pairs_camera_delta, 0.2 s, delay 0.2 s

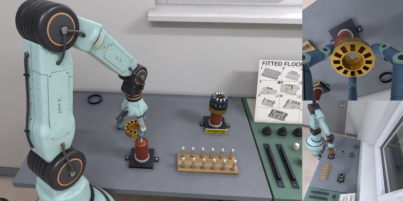R -62 105 1035, 0 78 62, -49 -54 68, 76, tips 0 -46 146, 40 23 146, -40 23 146. Base. Camera 1755, -1 -79 -62

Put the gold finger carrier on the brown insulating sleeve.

position x=+22 y=+32 z=+8 rotation rx=-0.3 ry=+3.2 rz=+2.1 grip=-15 thumb thumb_x=+0 thumb_y=+19 thumb_z=-4 index index_x=-24 index_y=-14 index_z=-7 middle middle_x=+25 middle_y=-14 middle_z=-7 | base forward=+0 left=+0 turn_left=+0.0
